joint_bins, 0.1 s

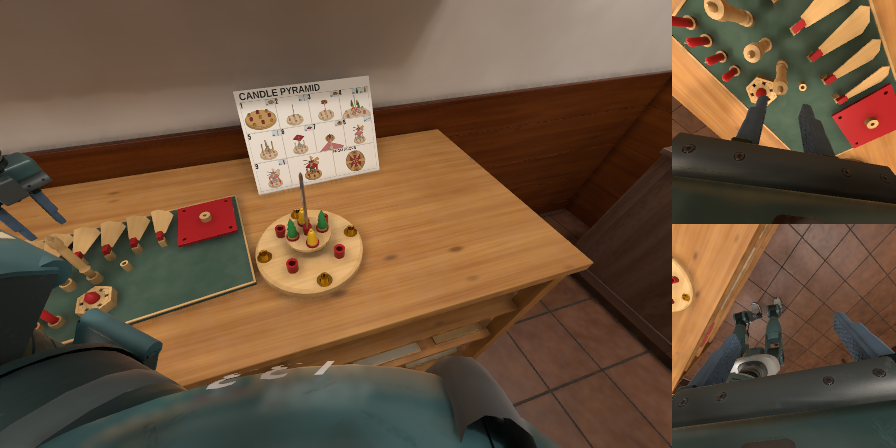R joints -16 142 42 84 -40 107 -151, 386 -286 535, 0 0 -100, 0 -100 0, 110. L joints 90 112 -90 87 -90 90 59, 214 670 193, 0 0 -100, 99 -10 0, 38. Torso joints 448. Base. Head 23 46. Camera 103 32 557, 64 27 -72, 39 -92 0

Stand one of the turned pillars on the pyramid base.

128 128 128 128 128 128 128 255 128 128 128 126 128 127 127 88 128 128 128 128 128 128
